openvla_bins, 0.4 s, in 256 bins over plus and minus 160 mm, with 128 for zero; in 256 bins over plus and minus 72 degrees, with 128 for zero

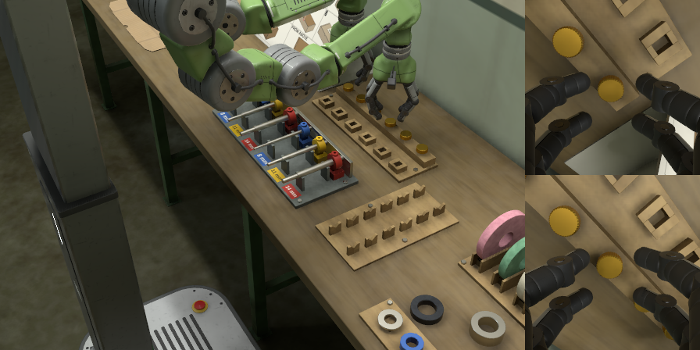R 293 -147 1584, 4 76 64, -98 -11 18, 34, tips 18 -25 147, 18 25 147, -18 25 146, -18 -25 147. L 211 -245 1703, 4 76 64, -98 -10 18, 35, tips 18 25 147, 18 -26 147, -18 -25 147, -18 25 147. Base. Camera 1001, -4 -76 -65

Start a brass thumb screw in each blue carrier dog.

128 129 128 128 128 128 68 128 128 128 128 128 128 128 128 128 128 128 128 127 128 128 128 128 128 68 128 128 128 128 128 128 128 129 128 128 128 128 128 128 128
